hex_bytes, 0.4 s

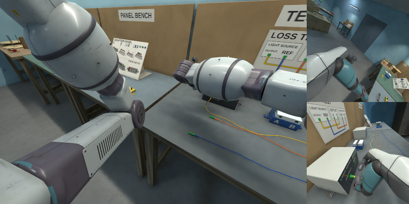R 329 373 591, 38 77 50, 79 1 -62, 8, tips 25 38 133, 26 79 135, 9 54 93. L -393 -1 383, -33 42 85, 93 0 36, 119, tips 21 14 152, 30 -130 154, 6 -130 154. Base. Camera 445, 0 58 82, 100 0 0

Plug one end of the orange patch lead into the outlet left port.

74B87060C9D47CE568ED7800800800800800800800800800800800800800800800000800800800800800800800800800800800800
